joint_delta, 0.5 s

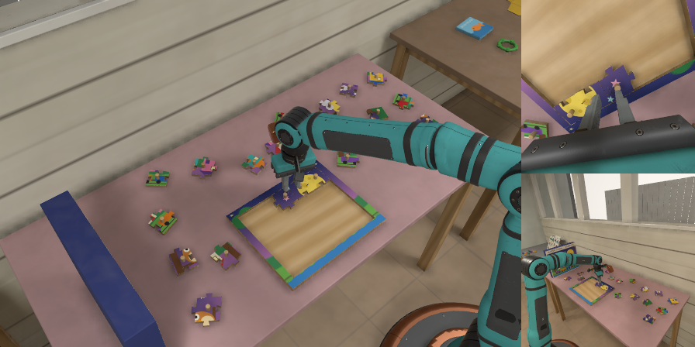R joints -21 8 106 0 66 32, 668 231 57, 0 0 -100, 20 98 0, 26. Camera -29 746 1099, 56 -33 -76, -51 -86 0

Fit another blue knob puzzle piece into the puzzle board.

R635474516503511500500
